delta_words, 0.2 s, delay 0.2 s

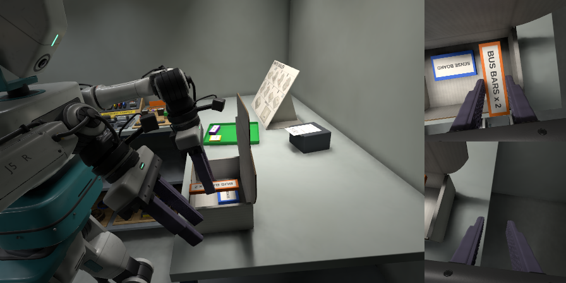R -65 326 341, 57 82 1, 2 0 -100, 39. L -41 353 516, 21 98 0, 3 0 -100, 35. Base. Camera 467, -4 42 91, 100 10 0

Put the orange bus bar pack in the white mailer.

R right 0 L left 6 down 69 near 2 tipaway 0 close 5
